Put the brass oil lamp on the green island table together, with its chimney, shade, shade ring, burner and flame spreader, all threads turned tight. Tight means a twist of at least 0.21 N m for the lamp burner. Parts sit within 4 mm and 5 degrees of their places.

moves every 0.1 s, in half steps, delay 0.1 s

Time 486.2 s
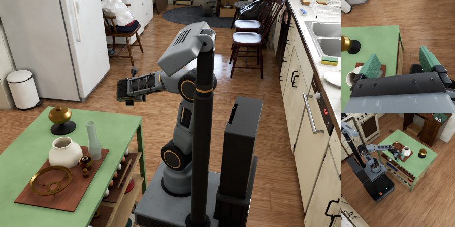C533 R455679556499564577600503499094e520618472

hold
R500494500
R500482500e500482500
R500466500e500464500
R500452500e500454500
R500446500e502456499
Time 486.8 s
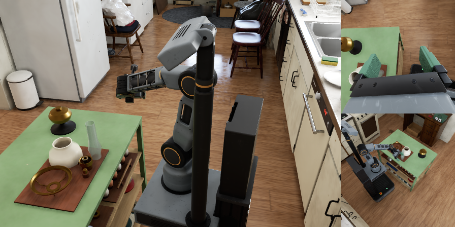C533 R455674556499564577600503499094e520615472

R500448500e502456499
R500454500e500456500
R500458500e500456500
R500464500e498456501
R500476500e495460503
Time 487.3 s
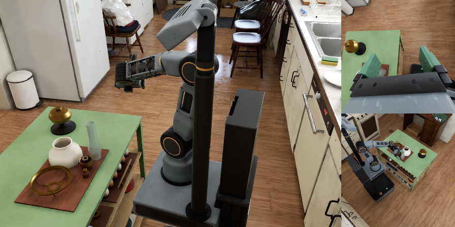C533 R455661556499564577600503499094e520603472

hold
hold
R500500500
hold
hold
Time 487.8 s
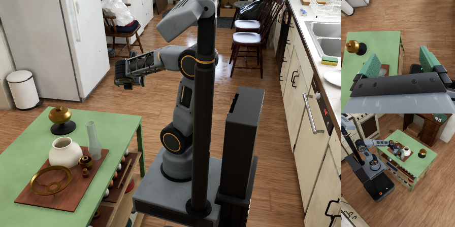C533 R455659556499564577600503499094e520598472

B500500499
B500500496
B500500490
B500500483
B500500477
B500500471
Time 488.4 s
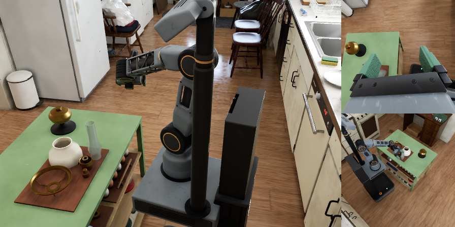C533 R457659558501564577600503496094e520598472

R502500501 B500500465
B500500460
B500500455
B500500450
R499500502 B500500445
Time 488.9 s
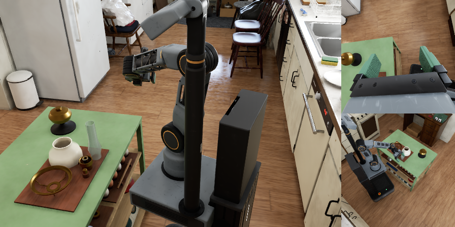C533 R468659566511564576599503484094e519598472

B500500440
B500500436
B500500432
B500500428
B500500424
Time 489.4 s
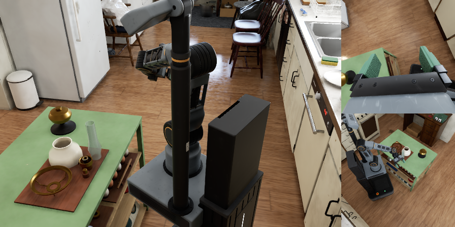C533 R489659575527564572593503462094e518598473

R502500501 B500500421
B500500418
B500500416
B500500413
B500500412
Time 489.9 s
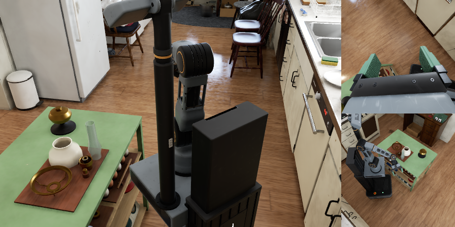C533 R519659580547564561578503437094e517598474

B500500411
B500500410
B500500410
B500500410
B500500411
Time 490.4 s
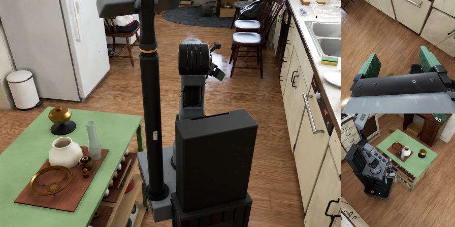C533 R552659575564564543554503416094e516598475

B500500411
B500500412
B500500414
B500500417
B500500420
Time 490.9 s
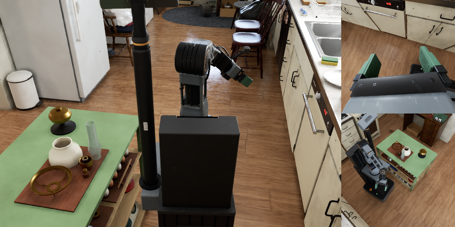C533 R581659561574564521525503403094e516598476

B500500423
B500500426
B500500430
B500500434
B500500438
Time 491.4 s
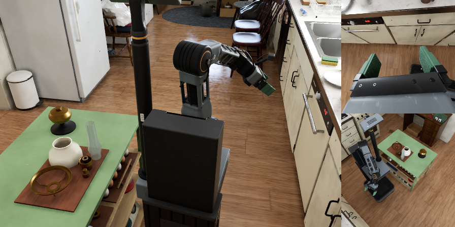C533 R602659541577564500497503400094e516598478

B500500443
B500500448
B500500453
R498498501 B500500458
B500500464
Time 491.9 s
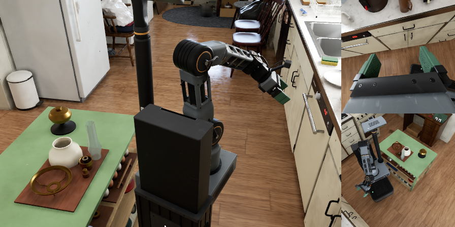C533 R613659523575564484477503403094e516598478

B500500470
B500500476
B500500482
B500500488
R499500502 B500500493
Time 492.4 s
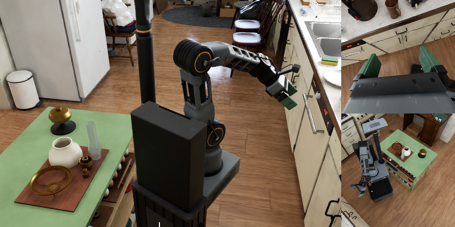C533 R617659514573564476467503406094e516598479

B505500498
B517500500
B533500501
B546500501
R503502503 B554500501
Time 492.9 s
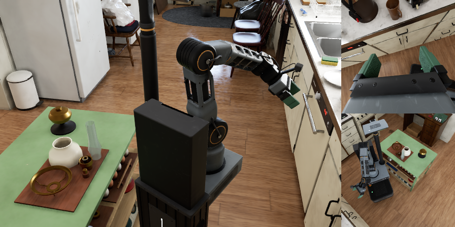C533 R621659517573564476466503406094e521598484

B556500501
B552500500
B541500500
B527500500
hold
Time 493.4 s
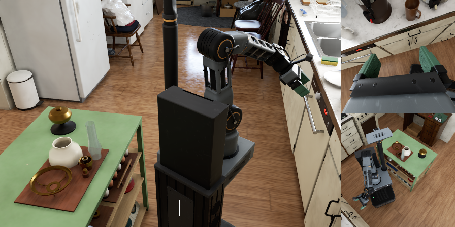C533 R639659539573564475466502406094e537598505

B503500504
B502500509
B504500516
B506500521
B508500527
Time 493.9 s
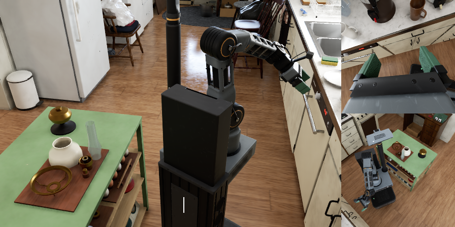C533 R640659544573564477468503405094e540598508

B510500532
B512501538
B514501543
R499500502 B515501548
B516501552
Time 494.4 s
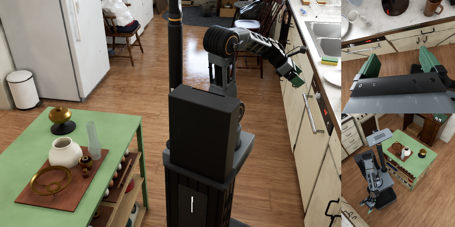C533 R638659560575564487480503402094e543598512

B518501557
B520501561
B521501565
B522502569
B523502573
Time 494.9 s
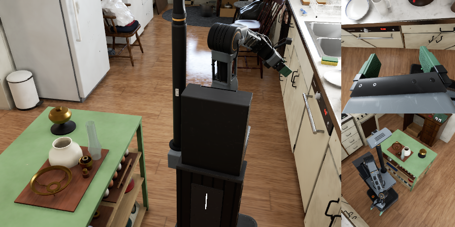C533 R629659587577564503501503400094e546598520

B524502575
B525502577
B526502581
B527502584
B527502585
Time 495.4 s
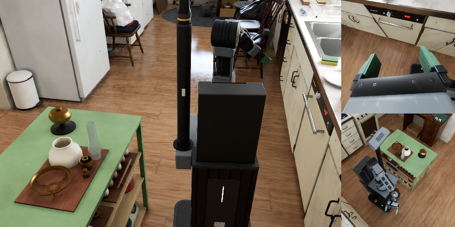C533 R609659618573564524529503404094e549598531

B528503587
B528503588
R498500501 B528503588
B528503586
B529503588
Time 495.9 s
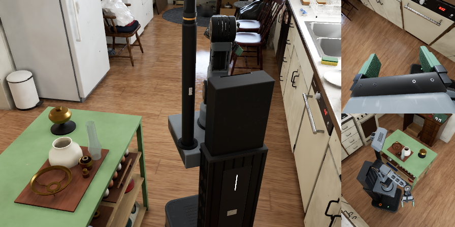C533 R577659646562564546558503418094e547598544

B528503587
B528503587
B527503585
B527503584
B526503581
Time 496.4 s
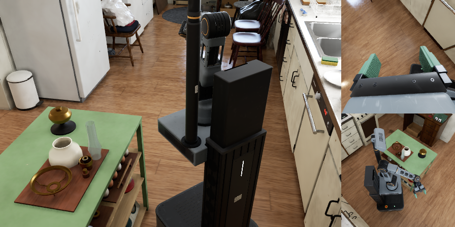C533 R537659663544564563581503441094e542598556

B526502579
B525502576
B524502575
R502500501 B522502573
B521502569
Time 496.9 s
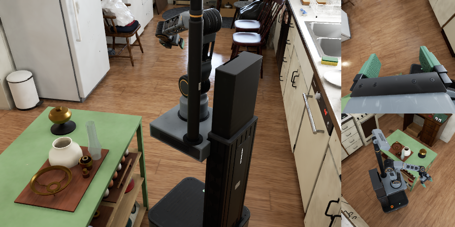C533 R499659666524564573594503467094e534598566

B520502565
B519502561
B518502556
B516502552
B515502546
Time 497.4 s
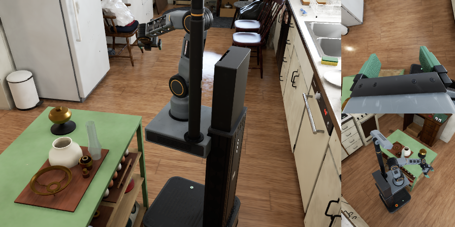C533 R468659660506564576599503490094e525598571

B513502541
B511502536
B509502531
R502500501 B508501526
B506501520
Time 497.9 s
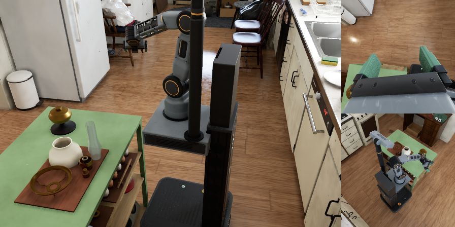C533 R450659653495564577600503504094e520598573

B504501515
R502500501 B502501510
hold
hold
hold
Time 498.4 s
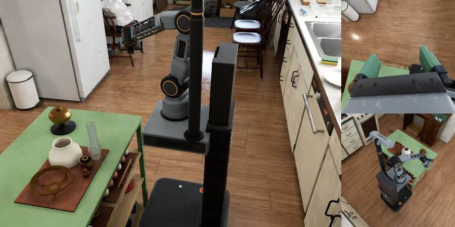C533 R445659651492564576600503509094e518598573

R482508478498490499482 B500500500
R462516455497478497500
R445524433495470494500
R436528422494464494500
R435532413494460494500
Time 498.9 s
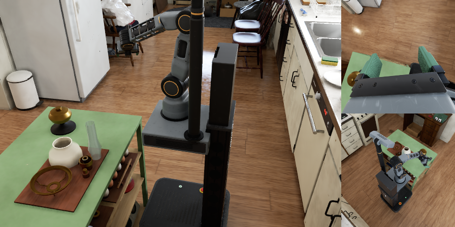C533 R438662643484566574598501521084e519598575

R436532409494460494500
R439532406494460492500
R440532402492460491500
R443532399492462491500
R446534398495462490500
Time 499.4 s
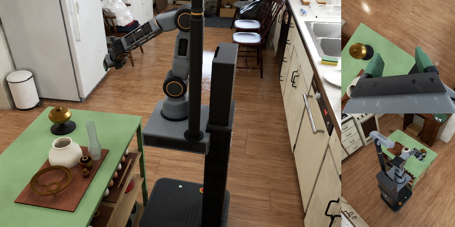C533 R422670619465571561584496554076e515597580

R448534396495462490500
R453534395495462490500
R455532394496464493500
R456534392496466493500
R456532392496466493500
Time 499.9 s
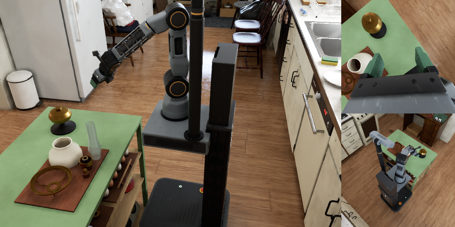C533 R409679592454576545562492578076e504596582

R460532391496468493500
R460532391496470493500
R460532391495470494500
R460530391495472496500
R463530390495474496500
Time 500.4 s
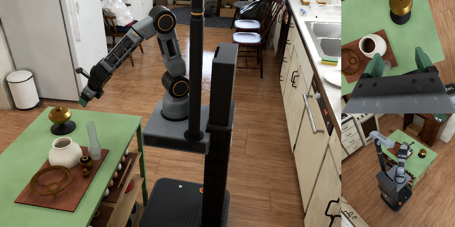C533 R399687564449581530538490592076e489598575

R463530390494474498500
R463532390494476498500
R464536393494476498500
R466542393494478498500
R469550396494480498500
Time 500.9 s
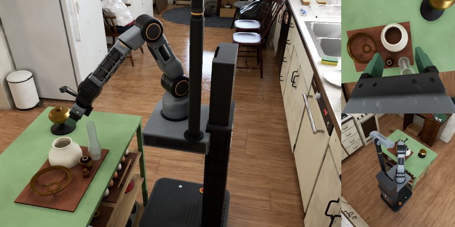C533 R389695536446583515516493598076e475604564

R472556401494480498500
R474564406497480497500
R477572411497482497500
R480578414495484496500
R481580419495484496500
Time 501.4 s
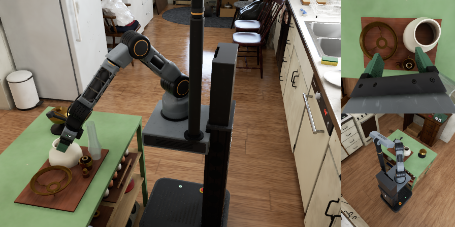C533 R382710511447584503499496600076e462617550

R478578422494486498500
R477574432496488501500
R477562453496492501500
R479548475
R484526491
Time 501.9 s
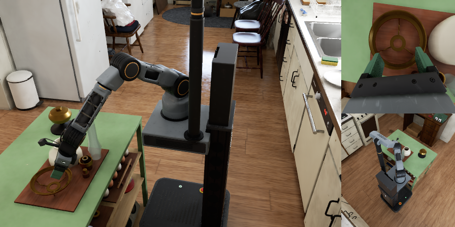C533 R377730493448585495488499599076e453634538

hold
hold
hold
hold
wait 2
R487520500500498500500
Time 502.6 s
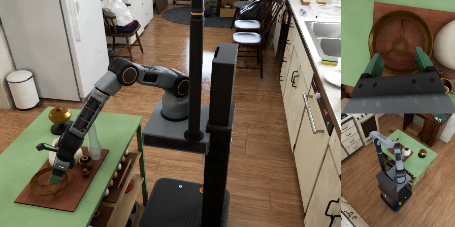C533 R375733492448585494488500599076e451637537

R474538503
R466552502
R466550500
R473544500
R479534500
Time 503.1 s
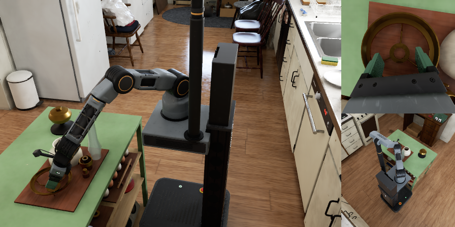C533 R369742492448585493487500599076e446647536

R484526497
R486522498
R490514499
hold
hold
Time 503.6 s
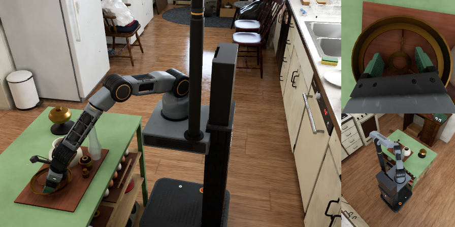C533 R365749491448585493487500599076e443655535

R499504502500500500460
R499504502500500500460
R499504502502500501460
hold
R499504502500500500460
R499504502500500500460
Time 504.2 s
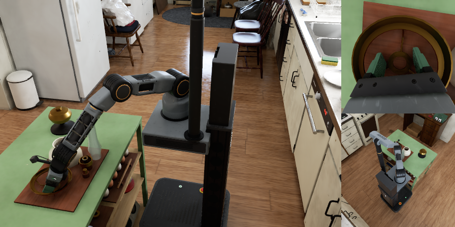C533 R365749491448585493486500599061e444655535

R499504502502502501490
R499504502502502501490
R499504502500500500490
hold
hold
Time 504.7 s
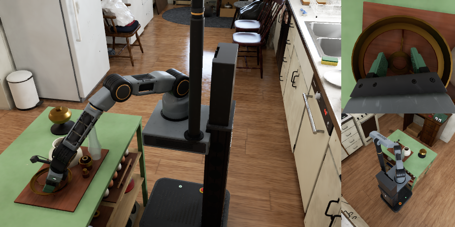C533 R365749491448585493487500599057e444655535

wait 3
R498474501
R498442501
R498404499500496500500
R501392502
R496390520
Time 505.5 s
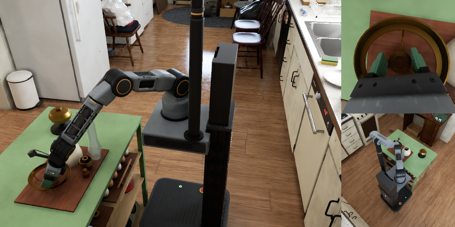C533 R364738491448585492486500599058e445647537

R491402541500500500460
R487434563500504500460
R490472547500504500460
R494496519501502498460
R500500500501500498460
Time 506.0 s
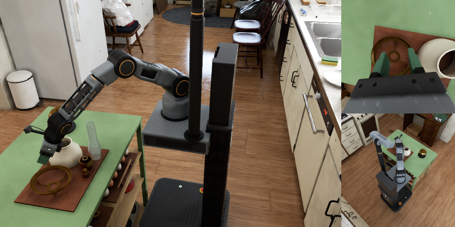C533 R362718501448585493487500599041e449632545

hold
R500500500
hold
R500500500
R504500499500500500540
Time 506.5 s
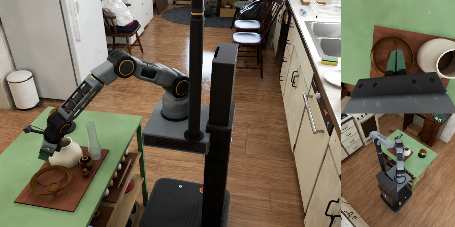C533 R362718501449585493487500599000e449632545

R519514491500500500540
R540532479502502501540
R559548466502502501540
R565556459500500500540
R541554469498500499540
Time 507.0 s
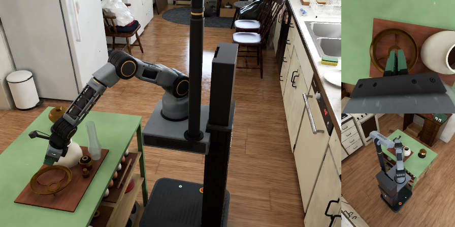C533 R370724497448585494488499599009e451633542

R510548482500500500540
R494530494500500500540
R497512497500498500540
hold
hold
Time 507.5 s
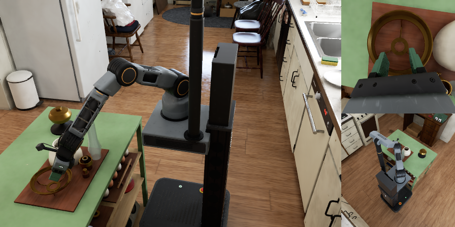C533 R374734492448585494487500599054e450638538

hold
hold
hold
R487518502
R477538501
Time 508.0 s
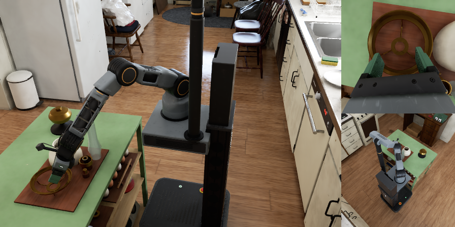C533 R374734492448585493487500599076e450638538

R468550501
R469548499
R473542498
R480534498
R484526499
